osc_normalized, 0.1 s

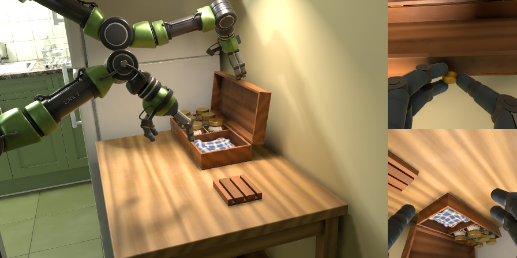R 467 -121 172, 26 34 -90, -79 62 0, 93, tips 0 -55 145, 12 54 146, -12 55 146. L 803 196 245, 29 -4 -95, 14 99 0, 8, tips 0 12 145, 12 -14 146, -12 -12 146. Base. Camera 263 -1073 522, 26 91 -33, 95 -29 -7

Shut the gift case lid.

[0.000, 0.000, 0.000, 0.000, 0.000, 0.000, -0.47, 0.000, 0.000, 0.000, 0.000, 0.000, 0.000, 0.000, 0.000, 0.000, -0.033, -0.004, 0.002, -0.010, -0.019, 0.000, 1.00, 0.000, 0.000, 0.000, 0.000, 0.000, 0.000, 0.000, 0.000, 0.000, 0.000, 0.000, 0.000]
